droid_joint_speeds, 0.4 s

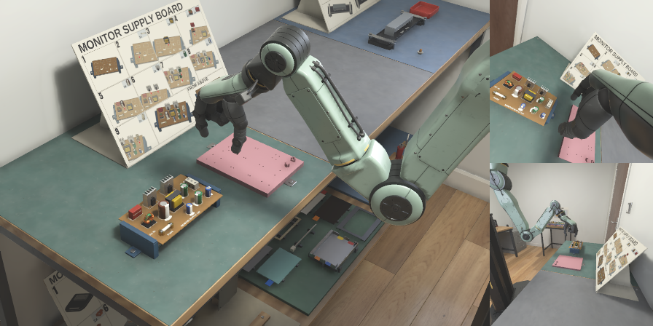R joints 14 13 128 -14 -106 13, 553 -150 174, -1 -1 -100, 82 -58 0, 41, tips 19 15 149, 20 97 150, 8 52 89, -13 48 80. Torso joints 634. Camera 479 887 876, 2 -81 -59, -100 -6 6

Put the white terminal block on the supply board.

done
